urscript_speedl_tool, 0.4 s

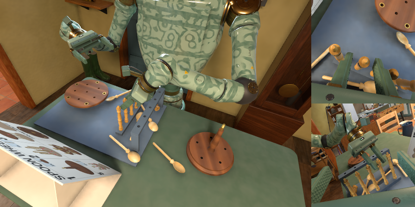R -197 329 605, 71 7 -70, -70 15 -70, 110. L -83 450 468, -60 80 11, 18 0 98, 34. Camera 581, 4 69 72, 100 -6 0

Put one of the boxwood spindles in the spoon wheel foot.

speedl(in_tool([0.000, 0.000, 0.000, 0.00, 0.00, 0.00]), a=5) # right
rq_move(0) # right
speedl(in_tool([-0.001, 0.000, 0.009, 0.00, 0.00, 0.00]), a=5) # left
rq_move(175) # left
